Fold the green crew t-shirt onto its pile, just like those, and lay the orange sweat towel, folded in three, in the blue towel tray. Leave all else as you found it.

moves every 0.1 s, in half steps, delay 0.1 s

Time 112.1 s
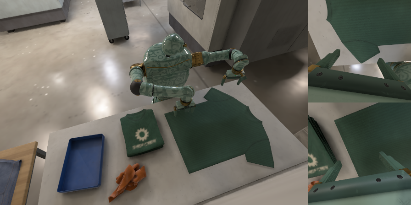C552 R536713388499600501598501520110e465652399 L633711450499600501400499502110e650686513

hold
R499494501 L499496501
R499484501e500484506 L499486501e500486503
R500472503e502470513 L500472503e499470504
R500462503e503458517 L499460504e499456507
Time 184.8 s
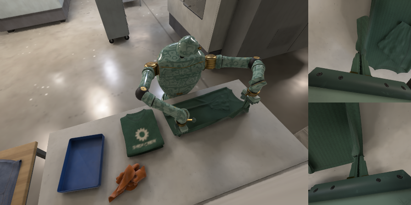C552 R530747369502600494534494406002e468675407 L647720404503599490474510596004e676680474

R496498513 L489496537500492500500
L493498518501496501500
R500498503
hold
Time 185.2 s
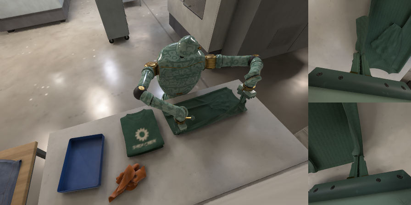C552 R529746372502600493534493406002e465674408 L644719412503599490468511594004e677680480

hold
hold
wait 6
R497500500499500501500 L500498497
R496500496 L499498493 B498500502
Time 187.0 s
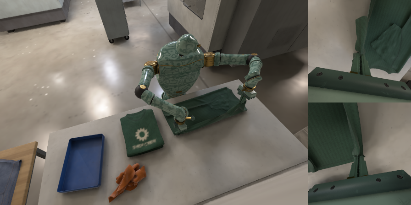C552 R529746372502600494534493406002e467675411 L644719412503599490468510594004e674678481

R480500475497504500500 L487498453499504501500 B485497513
R480500472499506501500 L487498451497506500500 B484497514
R477498472500506500500 L485498449499506499500 B484497514
R480498472500506500500 L485498449499506499500 B484497514
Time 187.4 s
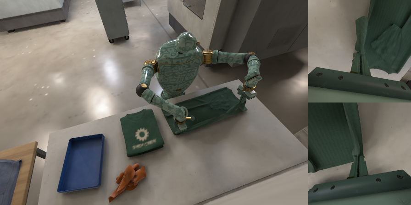C552 R529746372502600493534493406002e469676414 L644719412503599490468510594004e670677483

R479498470500506500500 L485500449 B483497514
R479498473500506500500 L487498451499504501500 B484497514
R480498475497506500500 L485496452499506501500 B484498514
R481500473 L485498452499506499500 B485498514
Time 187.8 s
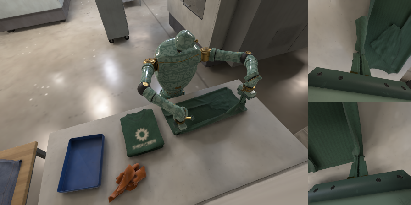C552 R529746372502600493534493406002e471677418 L644718412503599490468510594004e665677485

R481498476500504500500 L490500456499504499500 B486497513
R481498476500506500500 L490498459499504499500 B487497512
R484500479 L490498462499504499500 B488498510
R487500482500504500500 L491500466499504501500 B489498509
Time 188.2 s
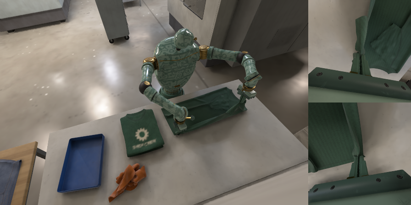C552 R529746372502600493534493406002e473677421 L644719412504599490468510594004e659677487

R489498486 L493500473 B490499508
R490498487500502500500 L493498476499502499500 B492499507
R493498490 L494498483499502499500 B494499505
R494500492500502500500 L497500489 B496499504
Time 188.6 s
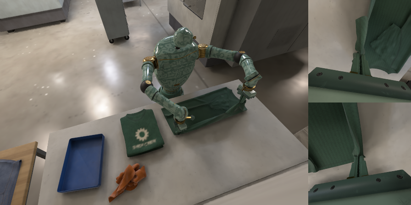C552 R529746372502600493534493406002e475678424 L644719412503599490468511594004e654677488

R496500496 L499498493
hold
hold
R499498501
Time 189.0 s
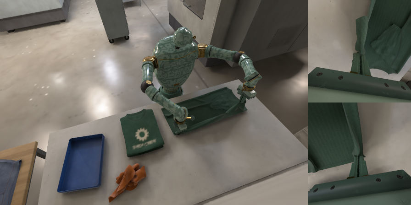C552 R529746372502600494534493406002e476678424 L644719412503599490468511594004e653677488

hold
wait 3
R499498507 L496498518500496500500
R497496514 L490498535499492501500
R496496518497500500500 L486500548497490500500
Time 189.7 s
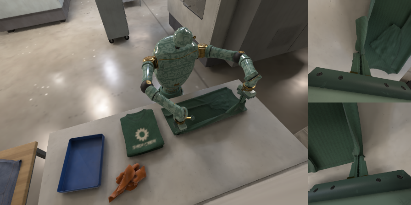C552 R529746372502600494534493406002e475678424 L643719413503599490467511594004e654677489

R494498520 L483502554499488501500
R492502523499500499500 L479508558499486501500
R492502523 L478514560497484503500
R490504524499500499500 L478520562497484503500
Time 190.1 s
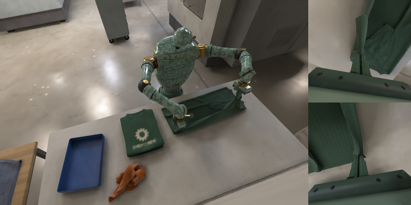C552 R528746376502600492534492406002e471677425 L640720424504599488459513590004e660677499

R492506526497500500500 L478524565497484503500
R493510524 L478532562497484503500
R492510523499500499500 L479540561497482503500
R493514521499500499500 L481546557497482503500
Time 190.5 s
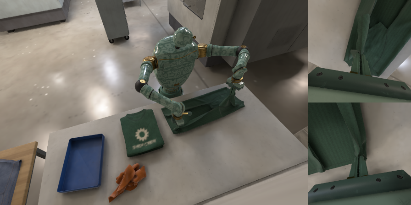C552 R526748381503600490534490406002e466677425 L635725437505599485448515584004e665679510

R493514518 L481550551497482503500
R493516516497500500500 L485552544497484503500
R494518514 L489556537496484501500
R496520513 L490556530496484501500
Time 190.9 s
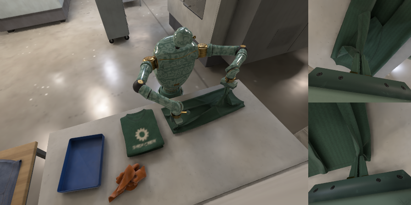C552 R524751385503599489534489407002e462678426 L631736448505598483438516577004e668684518

R497518509499500499500 L492556523497484503500
R497516506 L494552517497486503500
R499514504497500500500 L496548513497488500500
R499514504497498500500 L499542507497490500500
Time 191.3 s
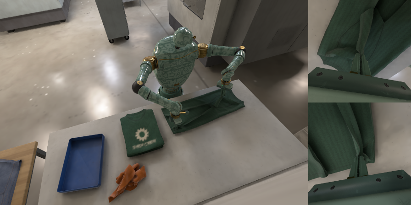C552 R524755387504599488534488407002e460680426 L630748453505598481429517569004e670689522

R500512503 L499536504497492503500
R500506500499500499500 L499520501499494501500
R500500500
hold
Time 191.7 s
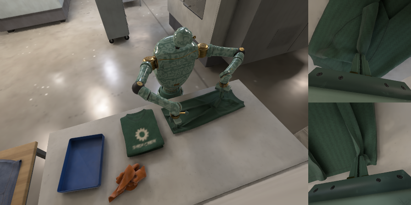C552 R524758387504599487534486407002e460681426 L629756454506598480425517564004e670692522

hold
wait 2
L500500503
hold
hold
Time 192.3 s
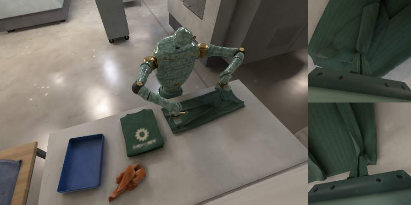C552 R524758387504599487534486407002e460681426 L629756454506598480425517564004e670692522

R499498499
hold
L500498500
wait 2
L497500506
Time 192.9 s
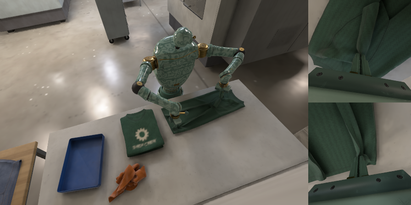C552 R524758387504599487534486407002e460681426 L629756454506598480425517564004e670692522

L493498513503502500500
L492498517504502501500
L490498518504502501500
L490498521507502501500
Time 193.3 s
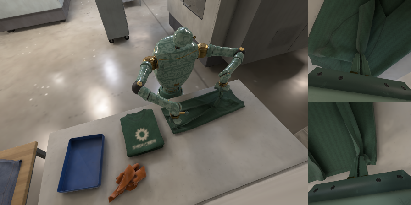C552 R523758387504599487534486407002e460681426 L628755456505598482426516565004e670692523

L490498521507502501500
L492498517504502501500
L493498513503502500500
L494498509
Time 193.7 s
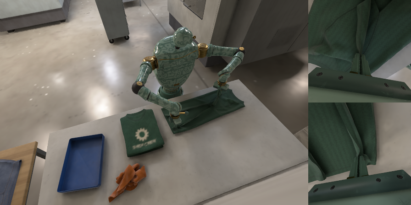C552 R524758387504599487534486407002e460681426 L626755460504599486427513567004e670691523

hold
hold
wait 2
R500500503506500503500 L493500507506502503500
R499502504510500504500 L489502514510504504500
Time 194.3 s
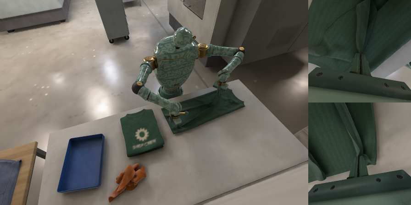C552 R524758387504599487534486407002e460681426 L625755461504599486427512567004e670691523

R500502503513500504500 L487502516511504503500e497488486
R499502504513500504510 L485502516510504501510e497490486
R497500509509500503500 L486502514509502503508
R497500511504500501512 L489502511507502501510
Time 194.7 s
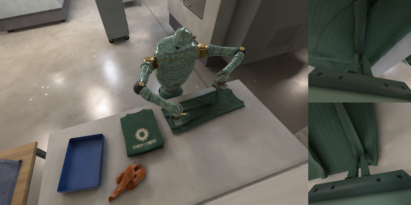C552 R523758388501600495534495406012e463682425 L623756464502600493429506570014e669690521

R496500513503500500500 L492500511
R494500511503500500512 L492500509503500500516
R494500514 L492500509504500501500
R494500514501500501512 L490500510504500501512
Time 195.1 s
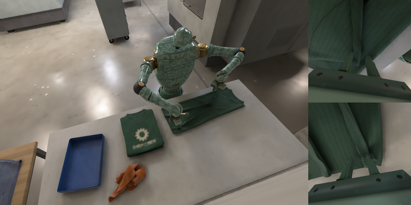C552 R523759390501600498534498406036e462682425 L621756466501600497429503571036e669690520

R494500511503500500500 L490500510
R496500513503500500500 L490500510501500501500
R493500521 L486500514
R490500527 L482500519
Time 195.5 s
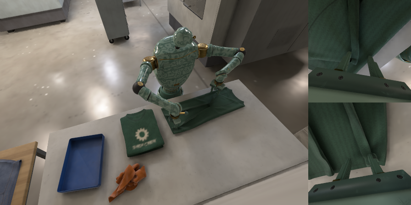C552 R522759393500600500534500406048e461681426 L619756468500600499429501571048e669690519

R489500528 L480500520
R489500528 L480500520
R492500528 L482500519
R490500530 L482500519
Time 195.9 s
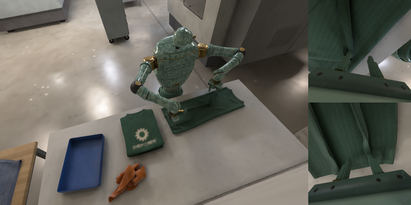C552 R520759398500600500534499406048e457681427 L615756472500600499429500571048e669690519

R490500530 L480500520
R489500528 L482500521
R489500528 L482498521
R492496526 L480496517501498501500
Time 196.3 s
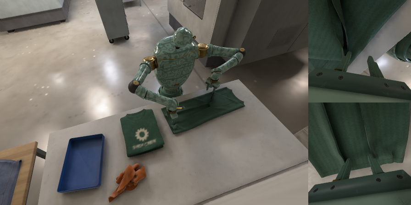C552 R517759404500600500534500406048e453681428 L611757476500600499430501571048e669690518

R496484507500492500500 L480486506501494501500
R500468486501482501500 L482472490500490500500
R503456472501474501500 L479458482500488500500
R504450467500472500500 L476452479500486500500
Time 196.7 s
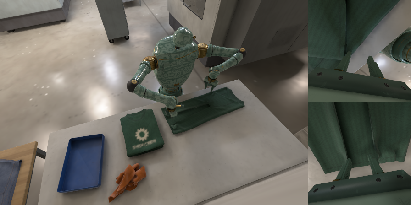C552 R516756406500600500540500408048e451678429 L607753477500600500427500568048e668688515

R503446466500470500500 L474450478500484500500
R503446466500470500500 L474452478500484500500
R503452469499474501500 L477456480501486501500
R501462476499480501500 L481464485501488501500
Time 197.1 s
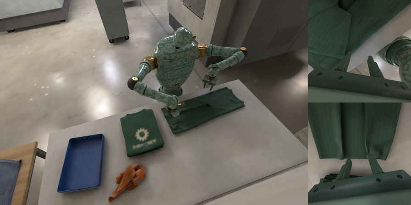C552 R517745398500600500559500419048e454673429 L602743472500600500419501559048e665681507

R501478487500488500500 L489478492
hold
hold
hold
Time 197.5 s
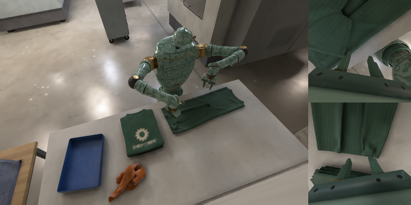C552 R518740395500600500567500426048e456670429 L599738469500600500416500555048e663677504

R500494500 L499496501
R499484501e500486506 L499486501e499482504
R500470503499500499500e500474508 L499472501497500500500e496468510
R499458504e503466511 L500460503e493458513
R500450503e504462513 L499452504e493450513
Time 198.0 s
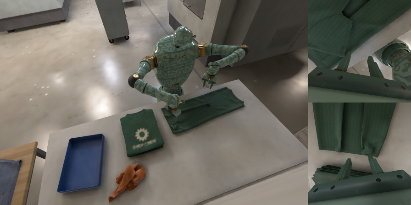C552 R518736395500600500567500426048e455667430 L599735469500600500416500555048e662673505

R500446500e504458513 L499446501e490446513
R499450501499500501500e507458513 L501448501e493450513
R499454501e504458513 L501454501e493454513
R501454501e507456513 L500456503e490452510
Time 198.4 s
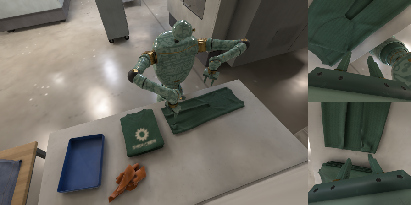C552 R517725395500600499567499426048e456658433 L599724470500600499416500555048e661663508

R500456500e509456511 L500456500e492452509
R500460500e504462510 L500460500e492460509
R499462501e504466510 L500460500e493462507
R500460500e506462511 L500460500e494456506
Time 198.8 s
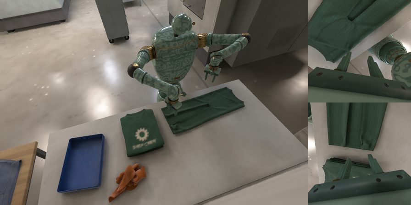C552 R517716395500600499567499426048e458649435 L599715470500600499416500555048e659653511

R499458501e507460510 L499458501e493456507
R499458501e507460510 L500456503e493456507
R501456501501500499500e507458510 L500454500e494454509
R501458501e509458508 L500458500e493454507
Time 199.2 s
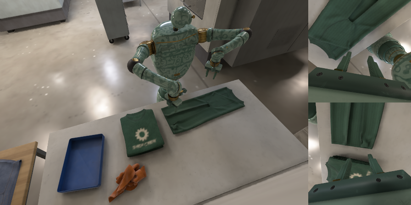C552 R517707395500600499567499426048e459641437 L599706470500600499416500555048e658643512

R500466500e507466507 L500466500e493460504
R499478499e507474504 L500478500e494470503
Re504486501 L500490500e497486500
hold
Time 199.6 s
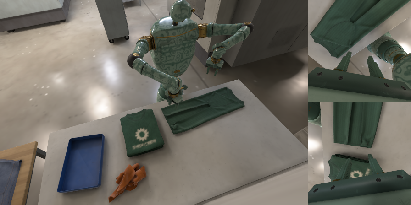C552 R518700395500600500567500426048e461633439 L599699470500600499416500555048e657635513

R500498500500500500500 L500498500500500500500
hold
hold
hold
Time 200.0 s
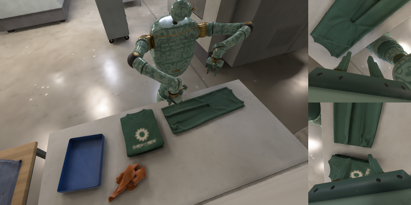C552 R517700395500600500567500426048e461633439 L599699469500600500416500555048e657635513

B502497500
B507491500
R499500499 B512483499
B517477499
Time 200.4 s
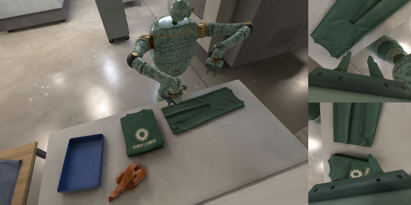C552 R516700393500600500567500426048e460633437 L598699467500600499416500555048e656635512

B520474499
B521471499
B521470499
B520473499
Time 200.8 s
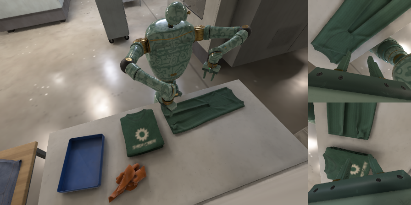C552 R507700381500600500567500425048e451633426 L589699455500600500416500555048e647635500

B518476499
B514481500
B509488500
L501498504500500500500
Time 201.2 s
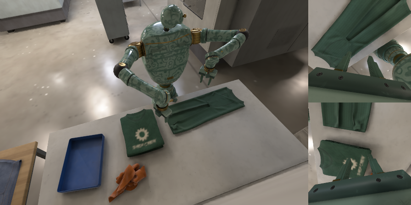C552 R499701371500600500566500425048e444633416 L581699445500600500416500555048e640635490

hold
hold
hold
hold
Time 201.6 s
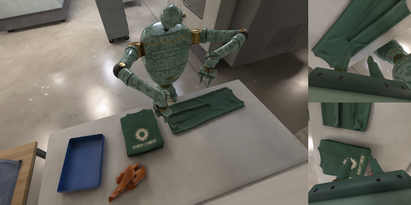C552 R499700371500600500566500425048e443633415 L581699445500600500416500555048e639635489

hold
hold
R503504503500508500500 L496502501500498500500
R507512501500516500500 L489506500500496500500
